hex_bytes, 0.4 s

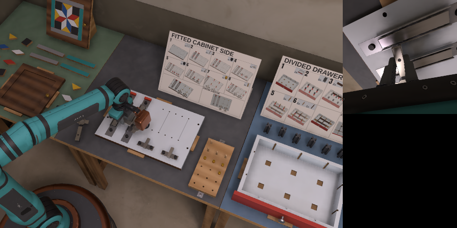R -222 1361 799, 0 100 1, 53 0 85, 18. Camera 1425, -1 85 52, 100 1 0

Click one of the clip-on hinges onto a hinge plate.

5D67BF8067FB808E74FF6
